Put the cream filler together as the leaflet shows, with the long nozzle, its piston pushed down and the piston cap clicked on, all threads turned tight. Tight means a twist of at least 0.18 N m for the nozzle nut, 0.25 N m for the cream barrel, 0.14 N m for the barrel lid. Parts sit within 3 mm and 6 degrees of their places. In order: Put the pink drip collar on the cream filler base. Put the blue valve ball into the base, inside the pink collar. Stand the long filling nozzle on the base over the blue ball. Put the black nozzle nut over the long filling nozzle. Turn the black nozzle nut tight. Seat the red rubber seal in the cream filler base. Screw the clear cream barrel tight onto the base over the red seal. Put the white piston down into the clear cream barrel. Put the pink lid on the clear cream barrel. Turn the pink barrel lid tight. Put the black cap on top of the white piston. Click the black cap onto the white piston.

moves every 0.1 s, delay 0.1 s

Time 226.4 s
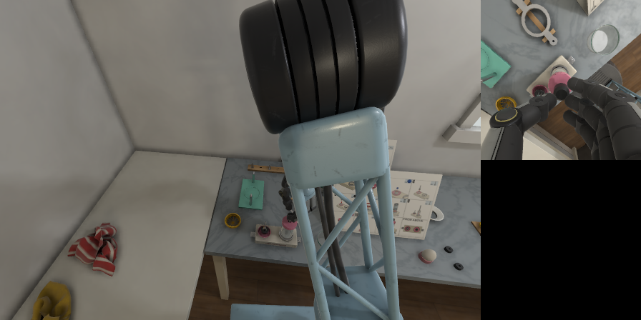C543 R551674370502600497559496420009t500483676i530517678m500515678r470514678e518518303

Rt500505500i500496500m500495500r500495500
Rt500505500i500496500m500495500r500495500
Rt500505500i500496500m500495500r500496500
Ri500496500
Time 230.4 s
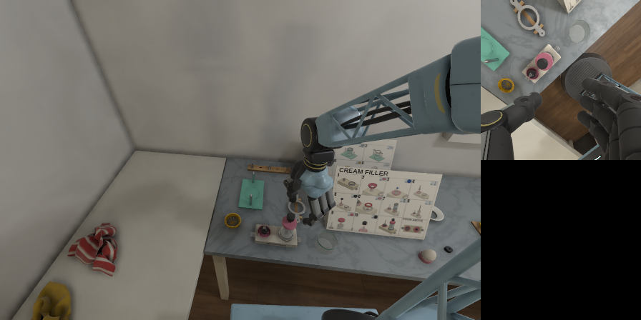C543 R551644353502600498559497419059t500458676i530541678m500540678r470540678e566505264

hold
hold
hold
hold
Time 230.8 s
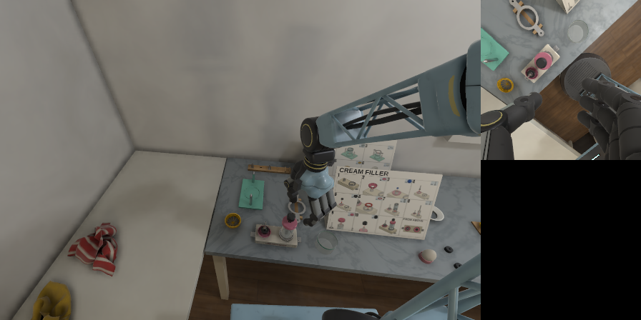C543 R551644353502600498559497419059t500458676i530541678m500540678r470540678e565505264

R500500500
hold
hold
hold
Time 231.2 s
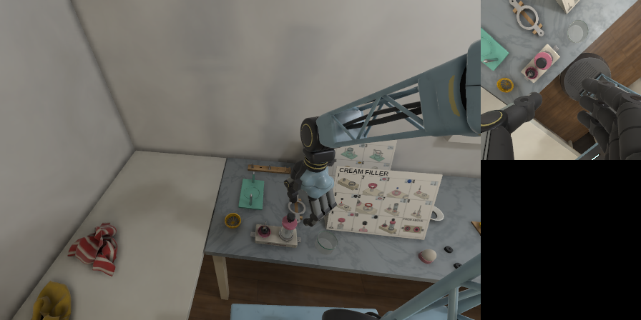C543 R551644353502600497559497419059t500458676i530541678m500540678r470540678e565505264

hold
hold
hold
hold
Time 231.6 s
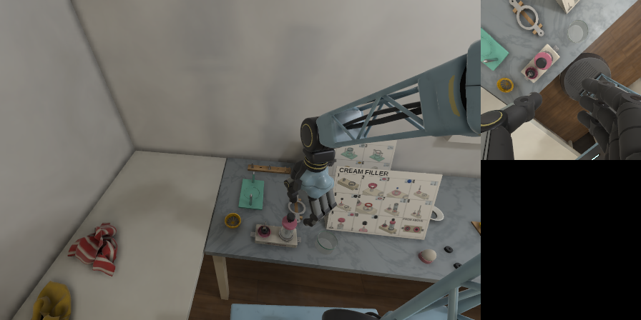C543 R551644353502600497559497419059t500458676i530541678m500540678r470540678e565505264

hold
hold
hold
hold
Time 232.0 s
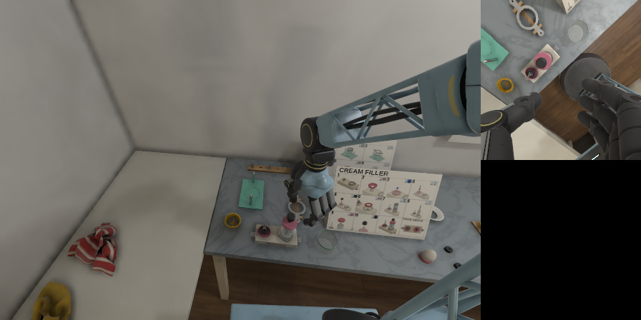C543 R551644353502600497559497419059t500458676i530541678m500540678r470540678e565505264

done
